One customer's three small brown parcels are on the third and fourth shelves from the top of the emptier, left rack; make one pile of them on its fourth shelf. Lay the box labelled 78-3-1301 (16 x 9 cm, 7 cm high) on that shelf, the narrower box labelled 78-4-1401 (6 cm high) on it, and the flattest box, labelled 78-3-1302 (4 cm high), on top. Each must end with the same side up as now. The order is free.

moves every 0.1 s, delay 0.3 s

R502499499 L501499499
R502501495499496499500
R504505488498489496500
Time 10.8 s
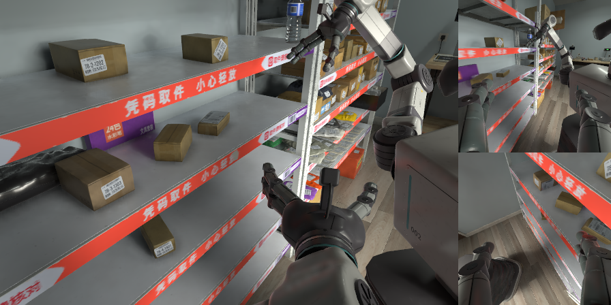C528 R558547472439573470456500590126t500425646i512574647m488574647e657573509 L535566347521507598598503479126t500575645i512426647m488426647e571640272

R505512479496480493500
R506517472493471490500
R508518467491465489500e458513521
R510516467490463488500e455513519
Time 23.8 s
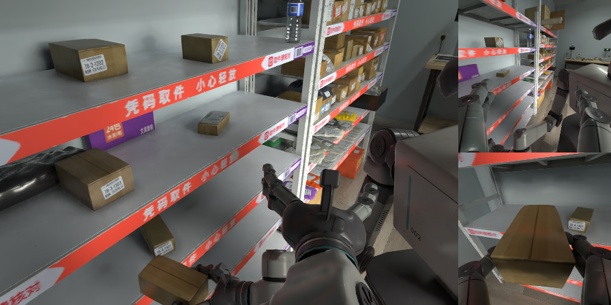C528 R474669381411530533535500594080t500452645i512550647m488548647e595679424 L535566347521507598598503479126t500575645i512426647m488426647e571640272

R462505520500504500500
R463502522500505500500
R462502523500506500500
R463503522500506500500
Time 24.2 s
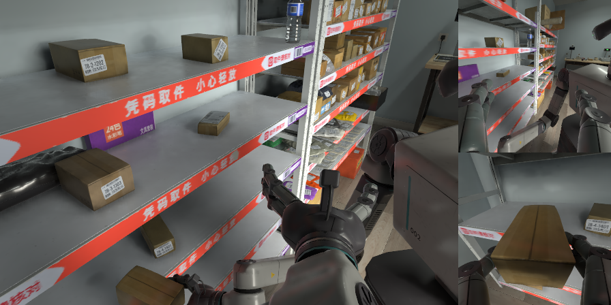C528 R458678384410530533534500594080t500452645i512550647m488548647e585676423 L535566347521507598598503479126t500575645i512426647m488426647e571640272

R463502522500506501500e467479497
R464502522500506501500
R465502522499506500500
R474501516499504500500
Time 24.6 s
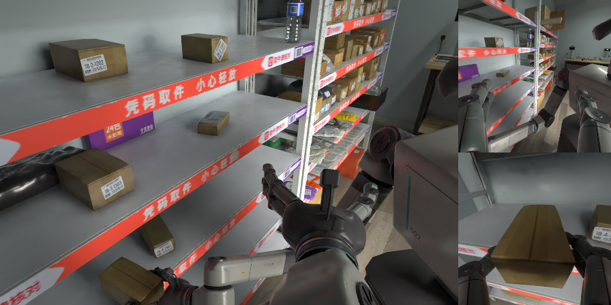C528 R442680392413530540542500591080t500452645i512550647m488548647e574670421 L535566347521507598598503479126t500575645i512426647m488426647e571640272

R482500512500502500500
R493499506500501500500
R498497503
hold
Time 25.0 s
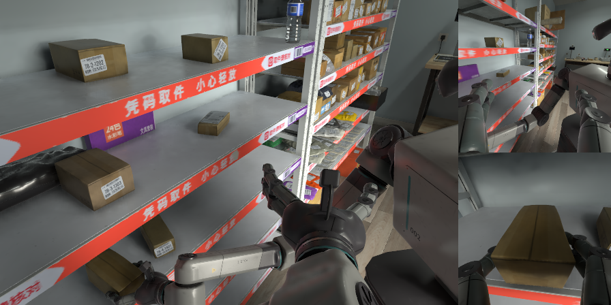C528 R428681401417530547549501587080t500452645i512550647m488548647e562661420 L535566347521507598598503479126t500575645i512426647m488426647e571640272

hold
hold
hold
hold
R501497501
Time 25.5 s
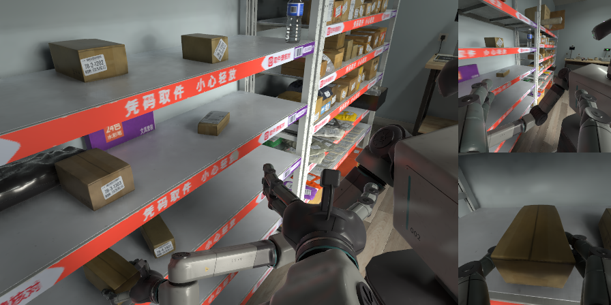C528 R426682402417530547550500587080t500452645i512550647m488548647e560660419 L535566347521507598598503479126t500575645i512426647m488426647e571640272

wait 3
R502499501
R502501501501500501500
R501503501
R501503501
R501503501
R502504501
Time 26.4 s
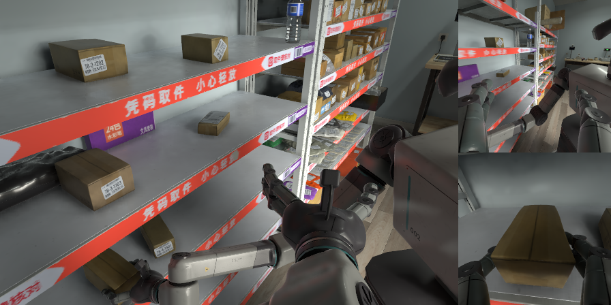C528 R426682402417530547550500587080t500452645i512550647m488548647e560660419 L535566347521507598598503479126t500575645i512426647m488426647e571640272

R502503501
R502503501
R501503501
R501504501500501500500
